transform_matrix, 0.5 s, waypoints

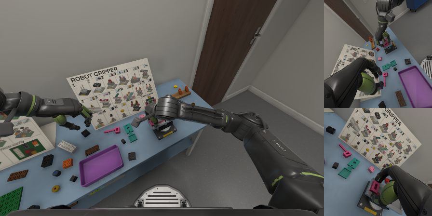R 422 47 936, 2 -2 -100, 87 49 1, 40, tips 15 19 124, 23 74 125, 6 75 125, -10 41 62, -22 39 56. L 334 300 1039, 0 0 -100, -64 77 0, 17, tips 15 -31 124, 24 -63 125, 7 -63 125, -10 -40 66, -21 -39 59. Base. Head 0 49. Camera 100 2 1403, 66 0 -75, 0 -100 0
right matrix: -0.488 0.873 0.017 0.422 0.873 0.488 -0.015 0.047 -0.021 0.007 -1.000 0.936; gripper: 0.040; thumb: 0.015 0.019 0.124; index: 0.023 0.074 0.125; middle: 0.006 0.075 0.125; ring: -0.010 0.041 0.062; little: -0.022 0.039 0.056
left matrix: -0.771 -0.637 0.003 0.334 -0.637 0.771 0.002 0.300 -0.004 0.000 -1.000 1.039; gripper: 0.017; thumb: 0.015 -0.031 0.124; index: 0.024 -0.063 0.125; middle: 0.007 -0.063 0.125; ring: -0.010 -0.040 0.066; little: -0.021 -0.039 0.059
base: 0.000 0.000 0.000
head: 0.000 0.851

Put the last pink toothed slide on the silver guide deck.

right matrix: -0.488 0.873 0.017 0.422 0.873 0.488 -0.015 0.046 -0.021 0.007 -1.000 0.949; middle: 0.006 0.074 0.125; ring: -0.010 0.040 0.066; little: -0.022 0.040 0.058
left matrix: -0.780 -0.626 0.000 0.334 -0.626 0.780 0.007 0.300 -0.004 0.005 -1.000 1.039; gripper: 0.016; ring: -0.010 -0.040 0.065
head: -0.002 0.850
